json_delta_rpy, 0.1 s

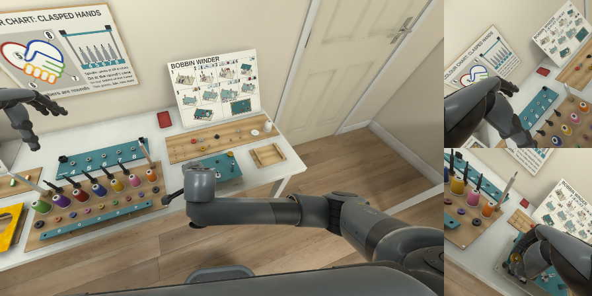R 423 70 68, 0 0 -100, 97 24 0, 18, tips 17 31 123, 25 66 125, 6 65 125, -13 41 66. L 479 400 324, 0 1 -100, -100 -1 0, 96, tips 17 13 122, 29 -106 123, 6 -107 125, -18 -107 121. Base. Head -5 52. Camera 125 -6 646, 61 -5 -79, -9 -100 0

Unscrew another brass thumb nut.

{"right": {"position": {"x": 0.3, "y": 0.3, "z": 0.1}, "rotation": {"roll": 0.0, "pitch": 0.0, "yaw": 2.5}, "grip": 0.00, "thumb": {"thumb_x": 0.6, "thumb_y": 4.6, "thumb_z": -3.3}, "index": {"index_x": -0.5, "index_y": -2.7, "index_z": -1.3}, "middle": {"middle_x": 0.0, "middle_y": -2.5, "middle_z": -1.2}}}
